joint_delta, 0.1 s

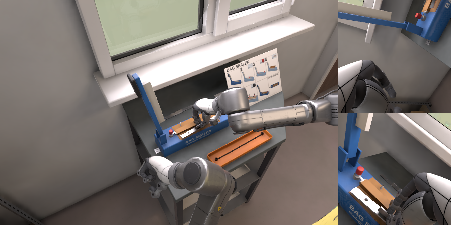R joints 32 42 -58 115 15 -72 64, 595 -137 813, 4 3 -100, 99 16 4, 0, tips 17 43 134, 24 57 135, 7 55 134, -11 46 60. L joints 9 12 -50 126 -41 -110 19, 449 171 872, 10 57 -82, -100 7 -7, 9, tips 17 -33 122, 19 -69 123, 6 -47 80, -11 -44 71. Torso joints 731. Base. Camera 152 238 1506, 60 -32 -73, -52 -85 -5

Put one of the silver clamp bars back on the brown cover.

R495497497491497508500500t503528488i498488494m498488494r500500500 L502499501500501499499499t500500500i500501500m500500500r500500499 B500500500
